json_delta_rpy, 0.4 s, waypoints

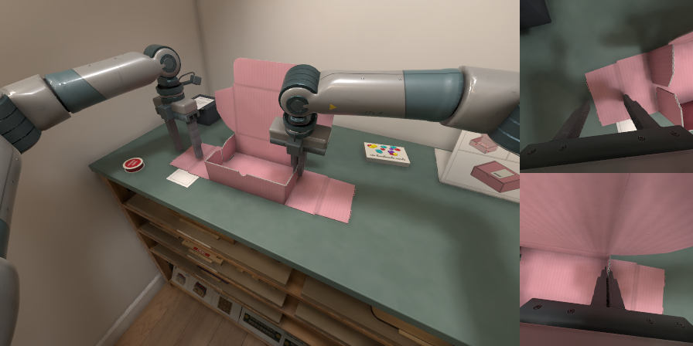R 622 13 34, 31 -7 -95, -21 -98 0, 2. L 660 364 25, -2 -6 -100, -34 -94 7, 80. Base. Head 12 40. Camera 136 19 424, 75 16 -65, 21 -98 0

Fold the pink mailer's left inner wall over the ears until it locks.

{"right": {"position": {"x": 1.0, "y": 1.7, "z": -10.8}, "rotation": {"roll": 0.3, "pitch": 1.3, "yaw": 0.5}, "grip": 0.00}, "left": {"position": {"x": 1.1, "y": -8.8, "z": -12.3}, "rotation": {"roll": -0.1, "pitch": 0.0, "yaw": 0.5}}}
